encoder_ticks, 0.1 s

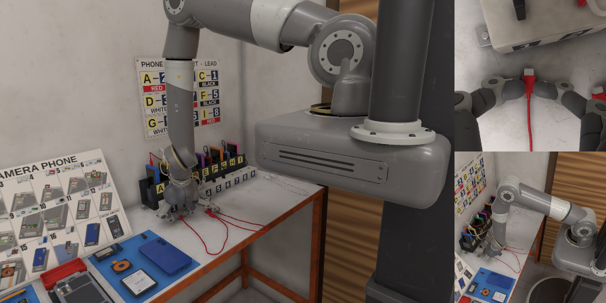R joints -10 63 0 111 48 -23 79, 595 28 787, 37 -17 -91, -29 -95 6, 8, tips 0 -18 158, 30 121 160, 0 13 160, -30 126 155. Torso joints 904. Base. Camera -153 535 1267, 68 -68 -27, -72 -70 -4
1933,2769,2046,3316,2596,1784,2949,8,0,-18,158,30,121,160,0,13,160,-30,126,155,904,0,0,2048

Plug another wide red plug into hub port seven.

1936,2769,2048,3317,2594,1784,2950,0,0,-4,150,30,125,156,0,-9,146,-30,126,155,904,0,0,2048
